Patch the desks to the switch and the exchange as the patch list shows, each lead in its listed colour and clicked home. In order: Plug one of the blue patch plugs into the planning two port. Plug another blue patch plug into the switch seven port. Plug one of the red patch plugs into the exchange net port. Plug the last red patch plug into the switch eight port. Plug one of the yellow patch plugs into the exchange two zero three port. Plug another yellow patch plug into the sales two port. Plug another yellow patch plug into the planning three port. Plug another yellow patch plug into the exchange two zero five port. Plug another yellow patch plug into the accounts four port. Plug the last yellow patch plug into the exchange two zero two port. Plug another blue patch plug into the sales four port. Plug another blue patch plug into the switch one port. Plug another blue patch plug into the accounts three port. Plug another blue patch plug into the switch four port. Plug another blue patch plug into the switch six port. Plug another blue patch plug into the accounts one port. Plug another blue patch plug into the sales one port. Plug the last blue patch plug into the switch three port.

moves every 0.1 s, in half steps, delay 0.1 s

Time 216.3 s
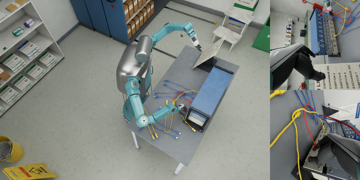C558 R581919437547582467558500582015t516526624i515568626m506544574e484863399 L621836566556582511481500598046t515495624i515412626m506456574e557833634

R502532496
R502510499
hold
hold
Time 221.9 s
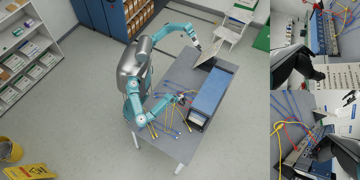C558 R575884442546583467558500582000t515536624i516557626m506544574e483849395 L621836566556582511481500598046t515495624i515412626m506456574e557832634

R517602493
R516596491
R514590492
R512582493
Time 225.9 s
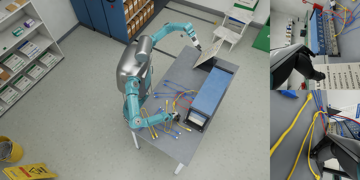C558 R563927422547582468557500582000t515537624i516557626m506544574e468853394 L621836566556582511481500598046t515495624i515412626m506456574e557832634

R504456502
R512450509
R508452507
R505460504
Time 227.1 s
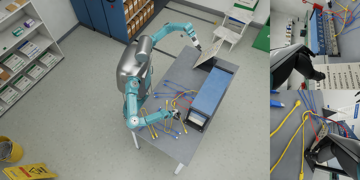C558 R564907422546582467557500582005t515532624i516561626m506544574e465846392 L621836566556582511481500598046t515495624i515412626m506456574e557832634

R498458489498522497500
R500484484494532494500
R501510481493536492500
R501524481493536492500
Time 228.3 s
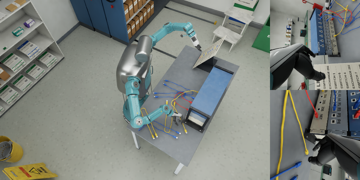C558 R567916408518571432597500526014t515527624i515567626m506544574e475862397 L621836566556582511481500598046t515495624i515412626m506456574e557833634

R532532475
R519520485500502500500
hold
hold
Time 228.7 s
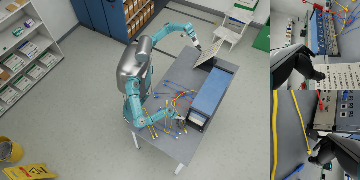C558 R571921405516571431597500523014t515527624i515567626m506544574e479865399 L621836566556582511481500598046t515495624i515412626m506456574e557832634

hold
R515504489497500499500
R529510479496500498500
R534512478495500499500
R527514482495500499500
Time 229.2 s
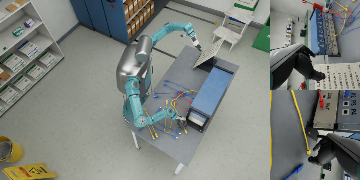C558 R575922402516569430597500522014t515527624i515567626m506544574e482866400 L621836566556582511481500598046t515495624i515412626m506456574e557833634

R519520489
R511524491
R507522496
R504518495
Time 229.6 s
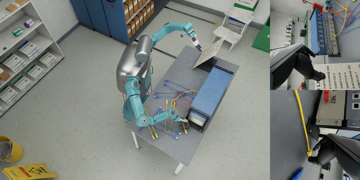C558 R579926399517568428597500522014t515527624i515567626m506544574e484869402 L621836566556582511481500598046t515495624i515412626m506456574e557833634

R503512498
hold
hold
hold
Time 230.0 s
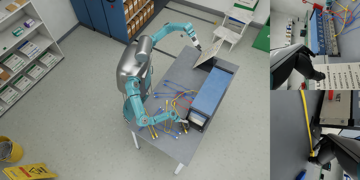C558 R579928399517568428597500523014t515527624i515567626m506544574e484869403 L621836566556582511481500598046t515495624i515412626m506456574e557832634

Rt500506500i500494500
hold
Ri500494500
Rt500505500i501494500
Rt500504500i501494500
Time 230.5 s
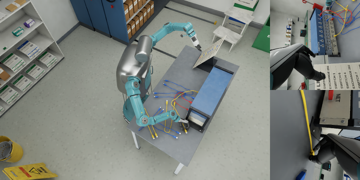C558 R579928399517568428597500523005t515532624i515561626m506544574e484869403 L621836566556582511481500598046t515495624i515412626m506456574e557833634

Rt501500500i500498500
Rt501510497i502489496m500500499
Rt502520492i504479491m500500497
Rt502522492i504479491
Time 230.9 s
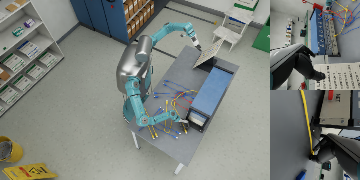C558 R579928399517568428597500523003t515533624i517558626m506544573e484869403 L621836566556582511481500598046t515495624i515412626m506456574e557833634

Rt501513495i501488495m500500497
Rt502514495i500485494m500500497
Rt504517494i500482492m500500497
Rt504518493i502481492m500500497
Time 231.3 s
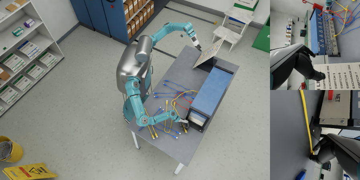C558 R579928399517568428597500523002t514534624i517558625m506544569e484869403 L621836566556582511481500598046t515495624i515412626m506456574e557833634

Rm500500497
Rt503512496i502489496m500500497
Ri502489496m500500497
Rm500500497
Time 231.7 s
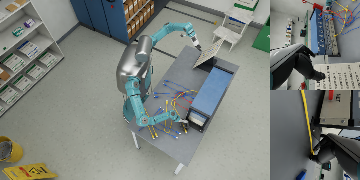C558 R579928399517568428597500523003t515534624i516558625m506544566e484869403 L621836566556582511481500598046t515495624i515412626m506456574e557833634

Rm500500497
R495488503
R488468507
R482450513
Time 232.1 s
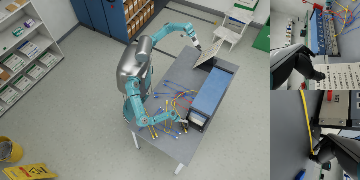C558 R578925400517568428597500523003t516534624i516559625m506544563e483868402 L621836566556582511481500598046t515495624i515412626m506456574e557833634

R477436516e485466481
R472424519t501513496i502487495m500501499e483460478
R468412521t502516495i503484494
R469404522t502519494i503481493
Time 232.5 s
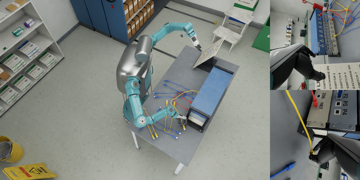C558 R572909404517568428597499523003t516534624i516558625m506545563e479861397 L621836566556582511481500598046t515495624i515412626m506456574e557833634

R471398521t502521492i503479491
R473394518t503523491i504476489
R477392516501502502500t503526489i505473487
R482392513
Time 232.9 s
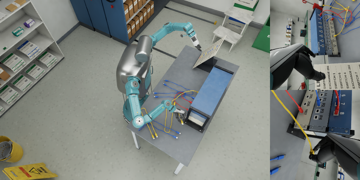C558 R567887408517568429597500523002t516535624i516558625m507545562e476853394 L621836566556582511481500598046t515495624i515412626m506456574e557832634

R488390507503500501500e507456492
R499396498e513458495
R513408490504500502500
R533434477t502522491i503476489
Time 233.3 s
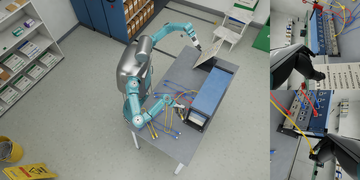C558 R566866408516569430597500523002t516535624i517558625m507545562e479845393 L621836566556582511481500598046t515495624i515412626m506456574e557832634

R552464466503500501500t502519493i503480491
R556486461t502521492i503477490
R551494464t503524490i502474487
R536496475t504525489i501473486
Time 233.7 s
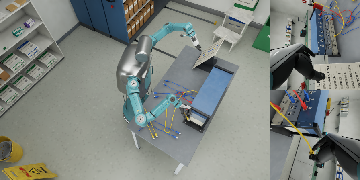C558 R577861401516570431597500523002t515535624i516558625m507545562e485844394 L621836566556582511481500598046t515495624i515412626m506456574e557832634

R518498487t505526489i505474487
Rt504523491i504477490
Rt503515495i503484494
Rt502511497i501488496
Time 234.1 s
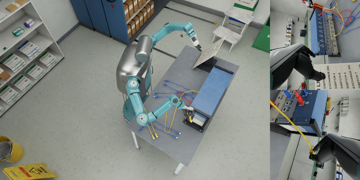C558 R579861399516570431597500523002t515535624i518558625m507545562e487844395 L621836566556582511481500598046t515495624i515412626m506456574e557832634

hold
hold
Rt502512496i502488496 B499506496
B498517488
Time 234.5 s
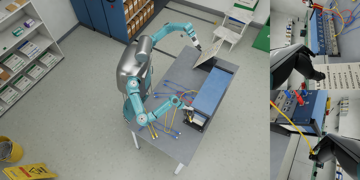C558 R579861399516570431597500522003t516534624i516559625m507545562e486844396 L621836566556582511481500598046t515495624i515412626m506456574e558832634

B498530479
B497542471
B497551465
B496557460
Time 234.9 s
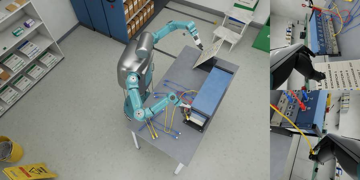C558 R572861407510570429599500514003t516534624i516559626m507545562e479844411 L628836570556582506490500599046t515495624i515412626m506456574e571832643

B496561458
B496562457
B497559459
B497554462
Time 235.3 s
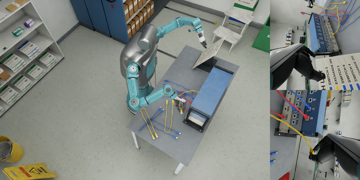C558 R562860421501570429600500501003t516534624i516559626m507545562e471844437 L639836575557582498503500600046t515495624i515412626m506456574e592832655

B497546467
B497536474
B498524483
B499511492
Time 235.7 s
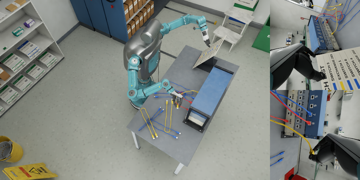C558 R557860430495570429600500493003t516534624i516559626m507545562e467844453 L647836577556583494511500599046t515495624i515412626m506456574e606832660

hold
hold
hold
Rt500511496
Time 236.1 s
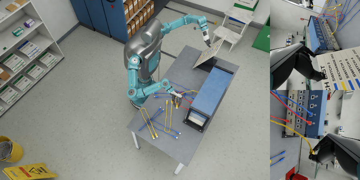C558 R557861430495570429600500493003t516534624i516559626m507545562e467844453 L647836576556582494511500599046t515495624i515412626m506456574e606832660

hold
hold
hold
hold
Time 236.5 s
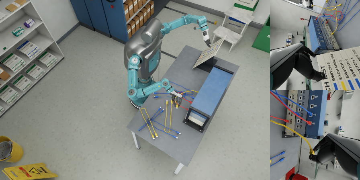C558 R557861430495570429600500493003t516534624i516559625m507545562e467844454 L647836576556582494511500599046t515495624i515412626m506456574e606832660

hold
hold
hold
hold
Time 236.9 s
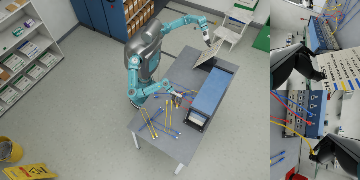C558 R557861430495570429600500493003t516534624i516559625m507545562e467844454 L647836577556582494511500599046t515495624i515412626m506456574e606832660

hold
hold
hold
hold
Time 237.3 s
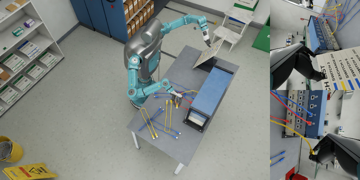C558 R557861430495570429600500493003t516534624i516559625m507545562e467844454 L647836577556582494511500599046t515495624i515412626m506456574e606832660

hold
hold
hold
hold
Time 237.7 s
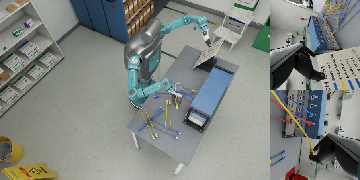C558 R557861430495570429600500493003t516534624i516559625m507545562e467844454 L647836577556582494511500599046t515495624i515412626m506456574e606832660

hold
hold
hold
hold
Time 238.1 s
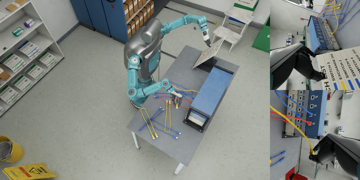C558 R557861430495570429600500493003t516534624i516559625m507545562e467844454 L647836577556582494511500599046t515495624i515412626m506456574e606832660

hold
hold
hold
hold
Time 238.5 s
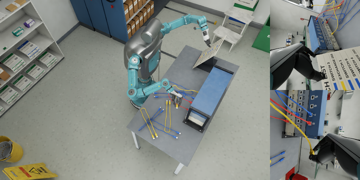C558 R557861430495570429600500493003t516534624i516559625m507545562e467844454 L647836577556582494511500599046t515495624i515412626m506456574e606832660

R505502520500496500500
R513506543500492500500
R519508561500484500500
R521508573500478500500
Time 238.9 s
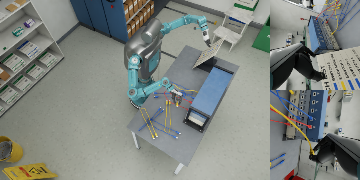C558 R560862438499570429600500499003t516534624i516559625m507545562e469845454 L647836577556582494511500599046t515495624i515412626m506456574e606832660

R524510586500474500500
R527512595500472500500
R530514600501472502500
R533514601501472502500
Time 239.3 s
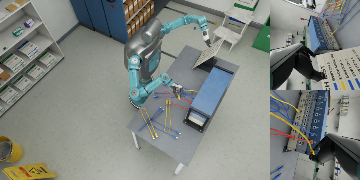C558 R566864457513570430598500519003t516534624i516559625m507545562e474848454 L647836577556582494511500599046t515495624i515412626m506456574e606832660

R534516600502470499500e543510507
R536520599502470499500
R540524597500470500500t500512496i502486494
R546528596500470500500t500511497i502487495
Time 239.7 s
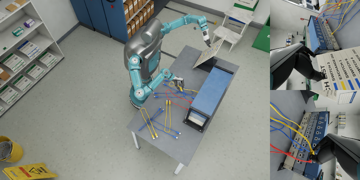C558 R574868479528570434592500539003t515534624i516558625m507545562e485852457 L647836577556582494511500599046t515495624i515412626m506456574e606832660

R550530591502470499500
R553532587502470499500
R555536584500470500500t501514496i502487495
R557540583500472500500t501512496i502488496
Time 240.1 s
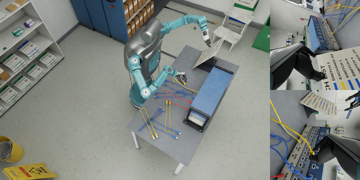C558 R586875498541570442581500558003t515533624i516558625m507545562e497857462 L647836577556582494511500599046t515495624i515412626m506456574e606832660

R561542578500474500500t502515495i503485494
R563544574500474500500t502518494i503483493e553516536
R569546569502474499500t503520493i504480492
R574546561502474499500t503523491i504478490
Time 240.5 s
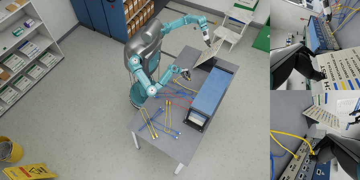C558 R600884514551570451569500572003t514534624i518558625m507545562e509862471 L647836577556582494511500599046t515495624i515412626m506456574e606832660

R579546549500476500500t504525490i503475488
R583542536500480500500t506526489i500475487
R583536519502488499500
R578528504502494499500i505475488
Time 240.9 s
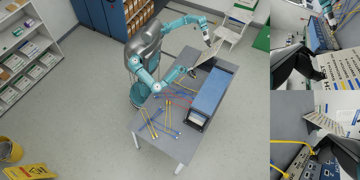C558 R617894523557571458558500581002t513534624i516557625m507545562e519863480 L647836577556582494511500599046t515495624i515412626m506456574e606832660

R567520489
R558516481
R547512478
R535506477
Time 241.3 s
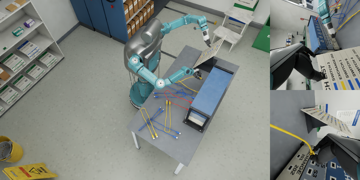C558 R630897520558571459557500582002t513534624i516557625m507545562e526861487 L647836577556582494511500599046t515495624i515412626m506456574e606832660

R522502485t506524490i504478490
R508500493t506517494i503485494
Rt505512496i501490496
hold
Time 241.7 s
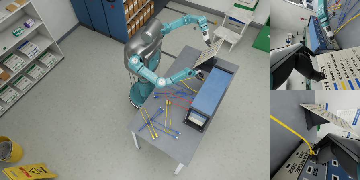C558 R633898518558571459557500582003t516534624i517558625m507545562e527860488 L647836577556582494511500599046t515495624i515412626m506456574e606832660

Ri501489496
Ri502488496
Rt501511497
hold
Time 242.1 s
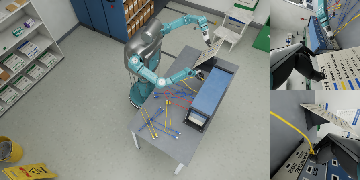C558 R633898518558571459557500582003t517534624i516559625m507545562e527860488 L647836577556582494511500599046t515495624i515412626m506456574e606833660

hold
hold
hold
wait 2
R503500498500498500500
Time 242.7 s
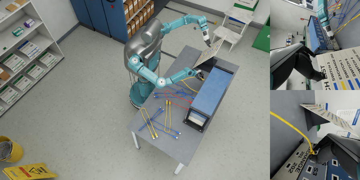C558 R633898518558571459558500582003t517533624i516558625m507545562e527860488 L647836577556582494511500599046t515495624i515412626m506456574e606833660

R505500497501498502500
R507500496502496503500
R508498498502496503500
R509498495t500512496
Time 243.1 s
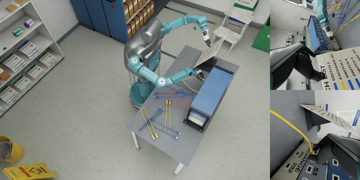C558 R634898518558572461555500583003t517533624i516558625m507545562e528858488 L647836577556582494511500599046t515495624i515412626m506456574e606832660

R510500494
R509500492
R508500493
R508500493
